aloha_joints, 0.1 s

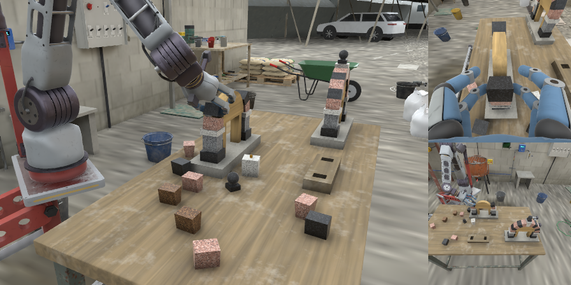R joints 60 13 124 63 64 -40, 692 -263 192, 70 40 -59, 50 -87 0, 66, tips 18 -41 146, 18 41 146, -18 28 146, -18 -28 146. Torso joints 346. Base. Camera 174 -1028 423, 52 78 -35, 83 -56 0
[1.040, 0.233, 2.159, 1.108, 1.116, -0.706, 0.52, 0.018, -0.041, 0.146, 0.018, 0.041, 0.146, -0.018, 0.028, 0.146, -0.018, -0.028, 0.146, 0.346, 0.000, 0.000, 0.000]

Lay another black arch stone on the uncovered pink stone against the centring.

[1.035, 0.241, 2.162, 1.115, 1.108, -0.715, 0.52, 0.018, -0.041, 0.147, 0.018, 0.040, 0.146, -0.018, 0.012, 0.141, -0.018, -0.011, 0.141, 0.346, 0.000, 0.000, 0.000]
